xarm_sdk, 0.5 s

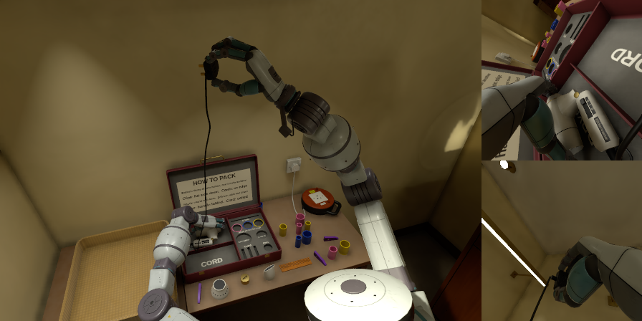R 560 227 1023, 56 82 -8, 4 8 100, 41, tips 19 29 153, 29 89 155, 5 92 155. L 960 270 45, 43 2 -90, 1 100 3, 119, tips 23 26 144, 30 -146 142, 6 -144 146. Base. Camera -149 355 1249, 80 -21 -57, -27 -96 -3
right.set_servo_cartesian([559.6, 226.9, 1023.4, 94.8, 0.8, 145.9])
right.set_gripper_position(293)
right.move_thumb(19.4, 29.1, 152.9)
right.move_index(29.4, 89.1, 154.7)
right.move_middle(4.8, 91.9, 154.6)
left.set_servo_cartesian([960.2, 270.4, 45.3, 177.9, 25.6, 178.4])
left.set_gripper_position(850)
left.move_thumb(23.0, 26.4, 143.9)
left.move_index(29.5, -146.4, 142.4)
left.move_middle(6.0, -143.7, 146.4)
base.move(0.0, 0.0, 0.0)

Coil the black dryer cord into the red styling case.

right.set_servo_cartesian([559.4, 226.9, 1023.6, 94.7, 0.7, 145.9])
right.set_gripper_position(189)
right.move_thumb(24.2, 72.0, 137.0)
right.move_index(28.7, 57.3, 144.7)
right.move_middle(5.8, 75.9, 149.6)
left.set_servo_cartesian([951.5, 269.8, 63.5, 177.9, 25.6, 178.4])
left.move_thumb(21.9, 27.2, 144.1)
left.move_index(29.5, -142.5, 145.4)
left.move_middle(6.1, -143.7, 146.3)
base.move(0.0, -0.1, 0.0)
